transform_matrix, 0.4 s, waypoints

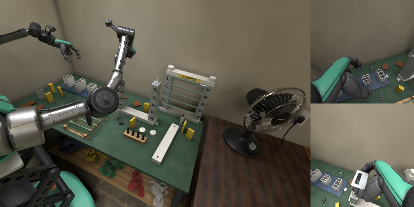R 648 3 390, -13 45 -88, 96 28 0, 46, tips 15 16 124, 23 76 125, 5 77 125, -10 43 56, -22 42 51. L 518 301 318, 15 -42 -89, -94 -34 0, 65, tips 15 -6 124, 24 -86 125, 6 -87 125, -10 -41 66, -22 -39 59. Base. Camera 121 -642 721, 65 45 -62, 63 -77 10
right matrix: -0.247 0.960 -0.135 0.648 0.846 0.281 0.453 0.003 0.472 -0.002 -0.881 0.390; gripper: 0.046; thumb: 0.015 0.016 0.124; index: 0.023 0.076 0.125; middle: 0.005 0.077 0.125; ring: -0.010 0.043 0.056; little: -0.022 0.042 0.051
left matrix: 0.302 -0.941 0.150 0.518 -0.842 -0.338 -0.420 0.301 0.446 0.001 -0.895 0.318; gripper: 0.065; thumb: 0.015 -0.006 0.124; index: 0.024 -0.086 0.125; middle: 0.006 -0.087 0.125; ring: -0.010 -0.041 0.066; little: -0.022 -0.039 0.059
base: 0.000 0.000 0.000

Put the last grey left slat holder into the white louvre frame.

right matrix: -0.248 0.959 -0.135 0.645 0.844 0.282 0.457 0.011 0.476 -0.001 -0.879 0.351; gripper: 0.031; thumb: 0.017 0.056 0.111; index: 0.021 0.055 0.120; middle: 0.005 0.056 0.119; ring: -0.011 0.043 0.055; little: -0.022 0.042 0.050
left matrix: 0.302 -0.941 0.151 0.518 -0.842 -0.338 -0.420 0.300 0.446 0.000 -0.895 0.319; gripper: 0.066; index: 0.024 -0.087 0.125; middle: 0.006 -0.088 0.125; little: -0.021 -0.039 0.059
